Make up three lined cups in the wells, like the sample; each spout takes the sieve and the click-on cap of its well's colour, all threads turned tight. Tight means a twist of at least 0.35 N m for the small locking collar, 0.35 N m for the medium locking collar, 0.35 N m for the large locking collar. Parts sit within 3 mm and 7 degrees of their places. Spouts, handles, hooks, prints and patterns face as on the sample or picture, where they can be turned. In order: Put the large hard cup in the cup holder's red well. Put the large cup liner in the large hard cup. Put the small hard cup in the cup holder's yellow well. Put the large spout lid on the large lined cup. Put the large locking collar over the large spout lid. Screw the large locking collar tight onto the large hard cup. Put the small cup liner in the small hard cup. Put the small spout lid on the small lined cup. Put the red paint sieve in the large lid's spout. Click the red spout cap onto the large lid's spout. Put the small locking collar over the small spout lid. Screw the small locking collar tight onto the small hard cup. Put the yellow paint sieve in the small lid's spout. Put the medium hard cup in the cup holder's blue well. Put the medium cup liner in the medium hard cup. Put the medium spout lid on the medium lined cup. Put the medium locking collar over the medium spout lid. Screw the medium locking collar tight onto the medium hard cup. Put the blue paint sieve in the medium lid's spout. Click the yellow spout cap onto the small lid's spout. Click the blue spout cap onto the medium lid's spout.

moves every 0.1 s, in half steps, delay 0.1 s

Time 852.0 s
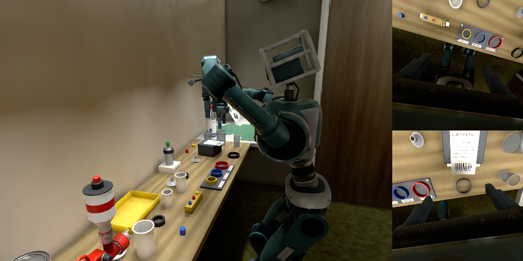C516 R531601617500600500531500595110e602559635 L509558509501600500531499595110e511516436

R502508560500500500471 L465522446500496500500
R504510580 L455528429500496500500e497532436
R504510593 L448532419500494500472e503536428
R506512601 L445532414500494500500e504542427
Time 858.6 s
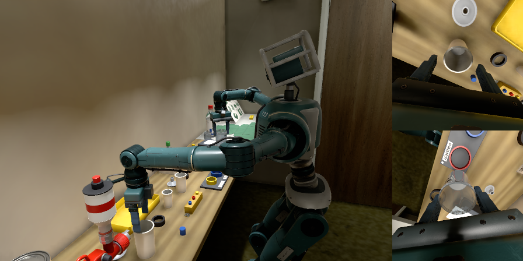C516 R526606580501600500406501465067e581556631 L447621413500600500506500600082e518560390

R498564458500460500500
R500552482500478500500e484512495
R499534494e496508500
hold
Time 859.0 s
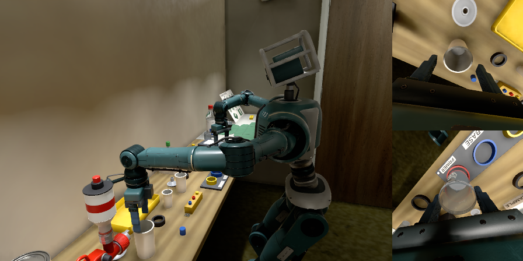C516 R525618570501600501422501437067e572560628 L447621413500600500506500600082e518560390

R500504500
hold
hold
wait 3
R500510500 L503508501500500500497
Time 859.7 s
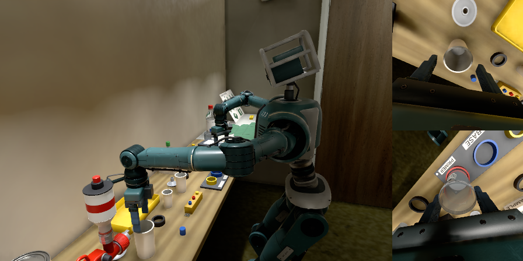C516 R525620570500600500422500437067e571561628 L447621413500600500506500600082e518560390

R501522502 L505518504500500500496
R501530502 L504524503
R500530500 L501524502499498498497
R500522500 L500520500
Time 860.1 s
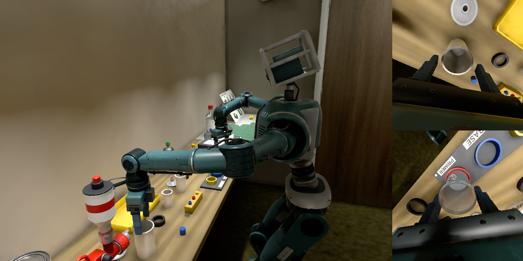C516 R525625570500600500422501437067e571563628 L447625413500600500505500600075e518561390

R498514501 L500512500500500500500
R500508500 L500506500
hold
hold
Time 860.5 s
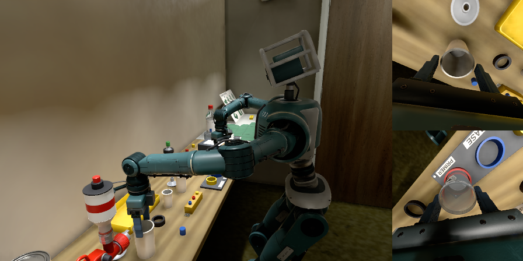C516 R525628570500600500422500437067e571564628 L447627413501600500505500600075e517561390

hold
R500502500500500500512 L500500500500500500497
L500500500500500500496
hold
L500500500500500500497
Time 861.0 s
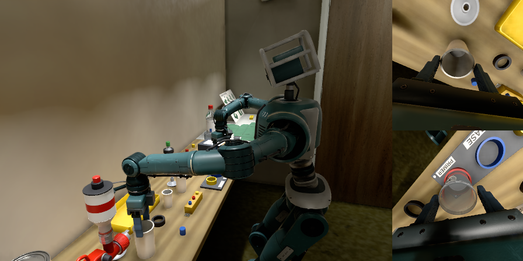C516 R525628570500600501422501437079e571564628 L447627413501600500505500600071e517562390

hold
hold
R500494500
R500484500 L500500500500500500497
R501468502 L500500500500500500509
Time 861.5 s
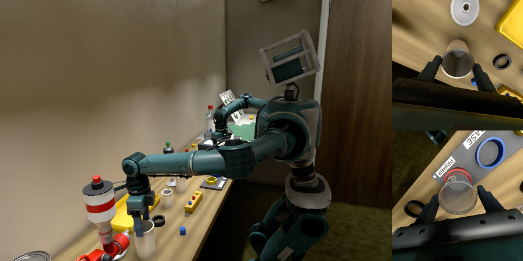C516 R525628570500600501422501437079e571564628 L447627413501600500505500600068e517562390

R502450504497500499500 L500500500500500500497
R509444520496502497500
R519454549493504495500
R530472573487506493479e588498530 L500494500
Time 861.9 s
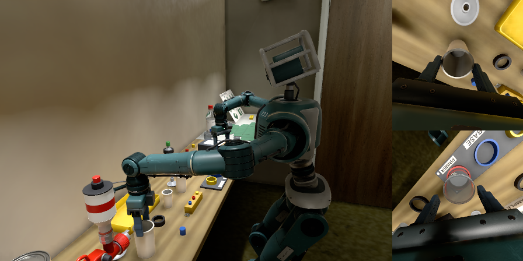C516 R526618572501600499422500438079e574561629 L447627413501600500505500600064e517561390

R535490588487506493500 L500486500e503488501
R539500595487506493500 L502472504e502488499
R540504597486508491500 L505454509e505488497
R541504598486508491500 L513444525
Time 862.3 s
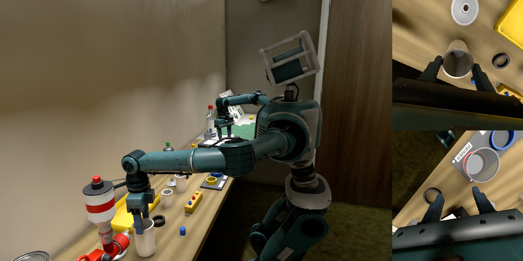C516 R533615590505599489419498441058e594563635 L447624413501600500505500600064e518560390

R540506597488506490500 L524438549
R540504597488506490500 L535440570
R540504597486508491500 L542454584
R540504597486508491500 L547466593
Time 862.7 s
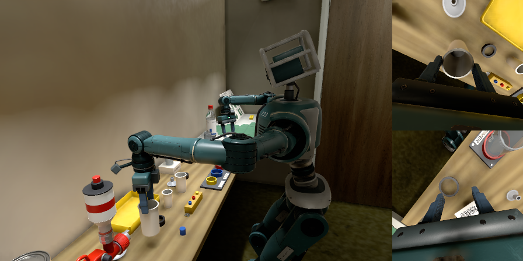C516 R542616611511597478416498446058e610566635 L452611423500600500505500600064e519557390

R538504597488506490500 L547474597e488478516
R538504597488506490500 L548482599e484476520
R540504597487506489500 L548484599e481476524
R540508597487506489500 L551486600
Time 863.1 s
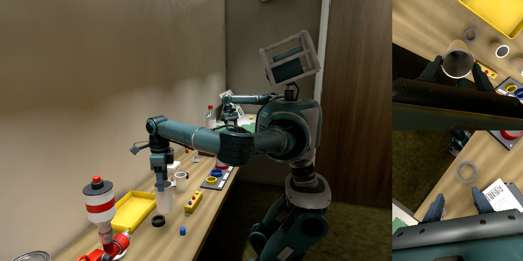C516 R551616632516593467413498451058e616568635 L462605444500600500505500600064e516553393

R537516596490504490500 L551486600
R533528582491504491500 L549486601
R523540560494504492500 L548486599e469466553
R513544538497502495500 L548486599e468464560
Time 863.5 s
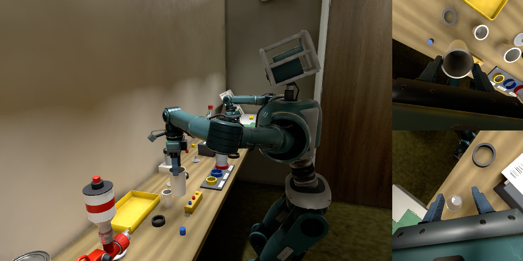C516 R560620652521588458411500455058e612568635 L473602466500600499505501600064e510548401

R504536516499500498500 L548486599e469466566
R500522504 L550486598e471468572
L551486600e473468578
L551486600e476470583
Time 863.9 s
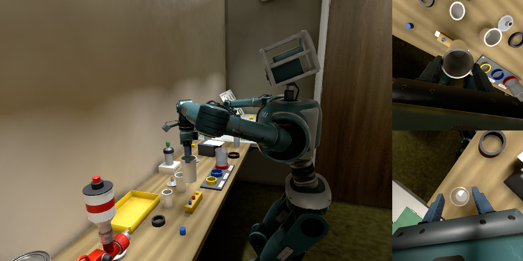C516 R562627657522587456410501456058e609570635 L484599487501600499505501600064e503540416

L548486599e482472589
L548484599e488474592
L548484599e493478594
L551486600e500480598
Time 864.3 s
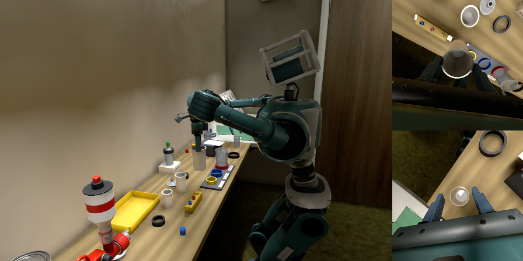C516 R562627657522587456410501456058e609570636 L495595509501600499505501600064e499533435

L551486600e505482599
L549486601e511486598
L548486599e518490597
L550486598e525494598
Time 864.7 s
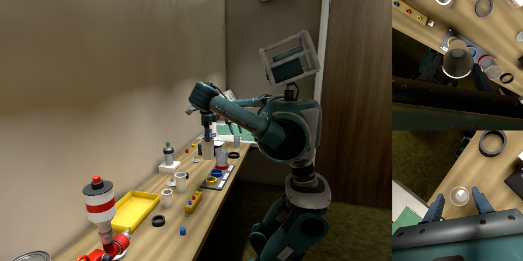C516 R562627657522587456410501456058e609570636 L506592531501600500505500600064e501529457

L550484598e531496597
L549488601
L549492601
L545504589
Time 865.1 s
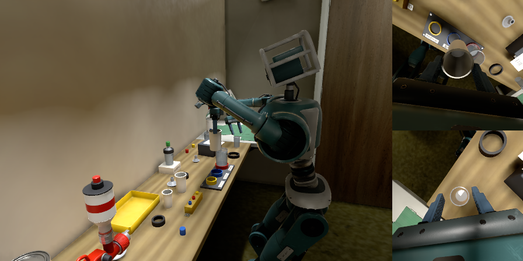C516 R562627657522587456410501456058e609570635 L516589553501600499505501600064e507529479

L535522570
L523532547
L509530520
L502520504
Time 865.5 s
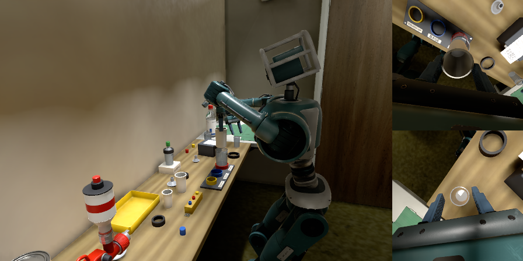C516 R562627657522587456410501456058e609570635 L524592568501600499505501600064e515534495

L499510498
hold
hold
hold
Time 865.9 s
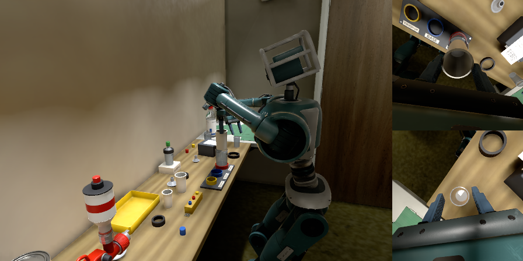C516 R562627657522587456410501456058e609570635 L525595569501600500505500600064e514535495

R499508498 L498504501501500502500
R499518498 L497512504503500501500
R500528500499500498500 L499526503
R500534500 L498538501
R500532500 L500552500e497514506
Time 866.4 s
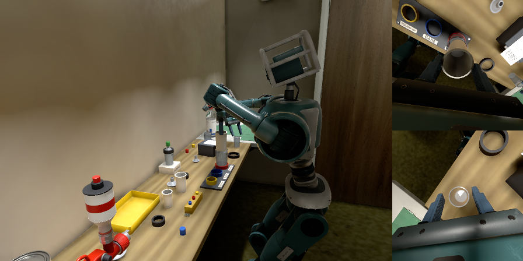C516 R562631657523587456410501456058e608570636 L524598569500600501505499600064e514536495

R502526499 L500562500
R500518500 L502564499
R500510500 L500560500
R500506500 L500550500
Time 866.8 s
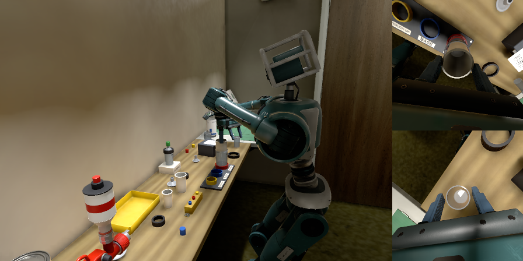C516 R562637657523587456410501456058e607572636 L524611569500600501505499600064e512540497

R500504500500500500483 L500540500
L500528500
L500518500
hold
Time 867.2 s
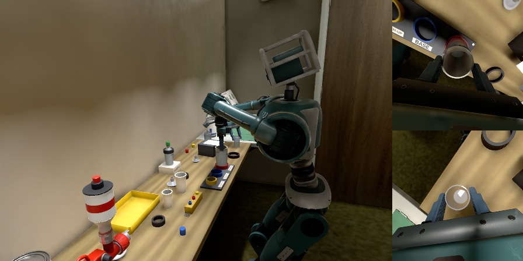C516 R562637657523587456410501456045e606572636 L524620569500600501505499600064e511545498

L500504500
hold
hold
hold
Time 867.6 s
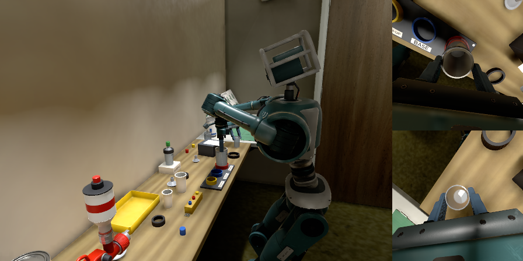C516 R562637657523587456410501456043e606572636 L524621569500600501505499600064e511546498

L500500500500500500515
hold
hold
hold
R500496500
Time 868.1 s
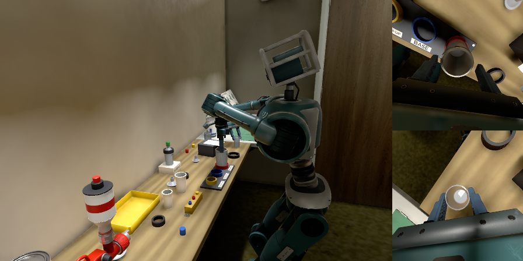C516 R562637657523587456410501456043e606572636 L524621569500600501505499600079e511546498

R500488500
R499474498501502502500e507486501 L500494500e499500498
R499456498503504501500 L500484500e504488498
R497438495508512498500 L495470491e499480489
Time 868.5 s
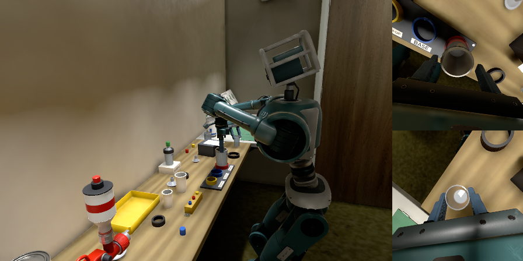C516 R562635657522587456410501456043e607571636 L524621570500600501505499600079e511546498

R493422488513524495500 L486458478
R486414474516532496500 L469460455501498502500
R480412458518538495500 L453476430499496503500
R475422441518542495500 L443492415499496503500
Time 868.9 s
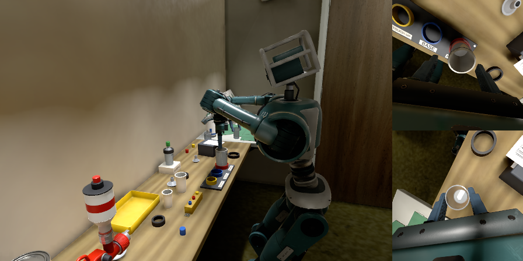C516 R560619654517590461404506472043e614567635 L521613565500600501505499600079e509540492

R469438424518544495500 L440502409498496501500
R465456412517544498500 L440504409498496501497e470486414
R462472407515546499500 L440506409499496503500e477486415
R460486403513548500500 L440506409499496503500e479492414
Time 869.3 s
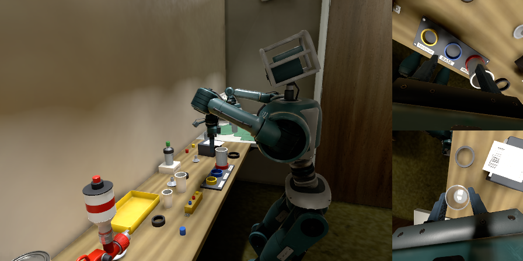C516 R553605638509595470401510504043e619567634 L508613545498600501501499600076e501536474

R459496402512548501500 L438508409499496503497e483498412
R459500402510546502500 L438508409497494504500
R458502400509548504500 L439508408496494502497
R456502401509548504500 L440506409498496501500
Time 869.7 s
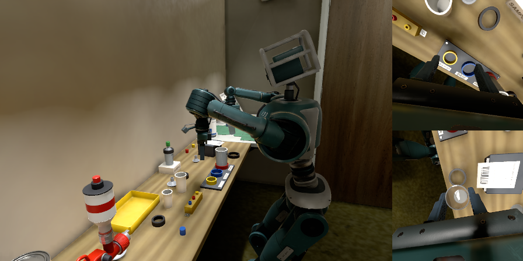C516 R545603617499598479408508539043e618566634 L495614525496600500498500600073e497536454

R458502400507548505500 L439508408499496503497
R458500400506548506500 L439508408499496503500e509508418
R460500403506548506500e428472500 L440506409499496503497e512508425
R459500402505548509500e416466495 L439506410499496503500e515512426
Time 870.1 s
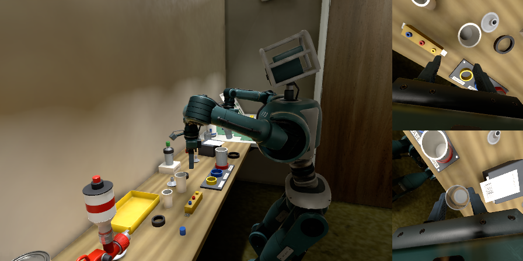C516 R535603596489599488427500569043e608563635 L482616505495600500495500600067e497538435

R459500402503548510500e405466487 L440508409499494503497
R459500402501548511500e395464477 L440506409
R460500403501548511500 L439506410499496503497
R460498403500546513500 L439506410499496503500e516536441
